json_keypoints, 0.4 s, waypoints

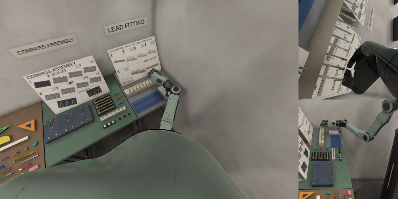R 774 144 917, 94 31 -16, -26 92 29, 0, tips 22 42 129, 24 71 131, 8 53 89, -13 49 79. Base. Head 14 56. Camera 99 18 1531, 54 14 -83, 25 -97 0
{"arm": {"points": [661.7, 106.5, 936.2, 776.6, 135.0, 914.3, 771.4, 153.5, 920.2], "thumb": [22.4, 42.4, 129.0], "index": [24.4, 70.6, 130.5], "middle": [7.6, 52.7, 89.1], "ring": [-13.2, 48.6, 79.4]}, "base": [0.0, 0.0, 0.000], "head": [0.250, 0.980]}

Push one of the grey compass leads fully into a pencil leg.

{"arm": {"points": [661.7, 106.4, 946.7, 776.6, 135.1, 924.7, 771.4, 153.5, 930.6], "thumb": [22.0, 42.1, 129.0], "index": [24.6, 70.2, 130.5], "middle": [7.5, 52.8, 89.3], "ring": [-13.1, 48.7, 79.3]}, "base": [0.3, 0.0, 0.000]}
